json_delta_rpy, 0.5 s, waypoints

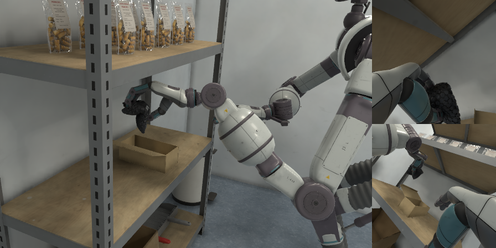R 566 83 125, 57 30 -77, 68 36 64, 119, tips 21 -14 152, 30 130 154, 6 130 154. L 791 449 267, 66 27 -70, -64 -28 -71, 44, tips 22 -26 153, 29 -88 155, 6 -94 154. Camera 274 1335 601, 34 -88 -34, -92 -39 7

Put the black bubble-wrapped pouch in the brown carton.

{"right": {"position": {"x": 0.2, "y": -0.1, "z": 0.1}, "rotation": {"roll": 0.0, "pitch": 0.0, "yaw": 0.1}, "thumb": {"thumb_x": -0.2, "thumb_y": 0.0, "thumb_z": 0.0}, "index": {"index_x": 0.1, "index_y": -0.2, "index_z": 0.1}, "middle": {"middle_x": -0.1, "middle_y": -0.1, "middle_z": 0.1}}, "left": {"position": {"x": 13.2, "y": -122.6, "z": -33.4}, "rotation": {"roll": -3.8, "pitch": 8.7, "yaw": -20.7}, "grip": 0.35, "thumb": {"thumb_x": 0.1, "thumb_y": -2.4, "thumb_z": -0.4}, "index": {"index_x": 0.0, "index_y": 0.4, "index_z": -0.1}, "middle": {"middle_x": 0.0, "middle_y": 0.2, "middle_z": 0.4}}}
